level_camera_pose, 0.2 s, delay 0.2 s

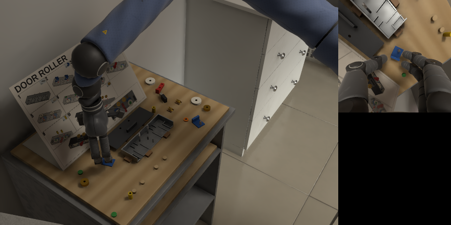R -202 959 831, 7 100 -2, 11 -3 -99, 37, tips 0 -31 177, 15 29 178, -15 30 178. Base. Camera 1023, 0 69 72, 100 0 0
R450740458507600498511497401037t500500500i500500500m500500500 B500500500

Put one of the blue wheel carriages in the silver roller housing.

R450745457506600497507497400037
